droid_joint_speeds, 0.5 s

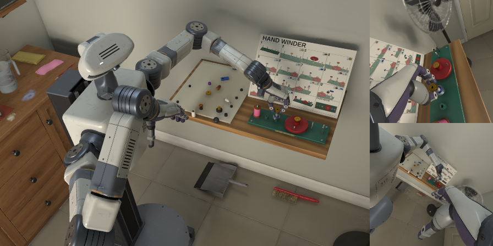R joints -67 130 126 118 -49 89 -172, 299 -118 458, -1 0 -100, 18 98 0, 96, tips 15 -12 123, 21 106 124, 4 106 125, -13 107 122, -28 104 102. L joints 77 81 -89 105 55 -54 53, 538 461 84, 0 1 -100, -96 -28 0, 18, tips 15 -29 124, 24 -61 125, 6 -63 126, -10 -43 56, -22 -42 51. Torso joints 695. Base. Camera 680 -744 1186, -32 64 -70, 93 36 -9

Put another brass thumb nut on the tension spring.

[0.00, 0.00, 0.00, 0.00, 0.00, 0.00, 0.00, 0.00, 0.000, 0.000, 0.000, 0.000, 0.000, 0.000, 0.000, 0.000, 0.000, 0.000, 0.000, 0.000, 0.000, 0.000, 0.000, -0.02, -0.01, -0.01, -0.01, -0.02, 0.02, 0.01, 0.95, -0.004, 0.024, 0.006, 0.002, -0.006, 0.002, 0.000, -0.011, 0.005, 0.000, 0.000, 0.000, 0.000, 0.000, 0.000, 0.000, 0.000, 0.000, 0.000]
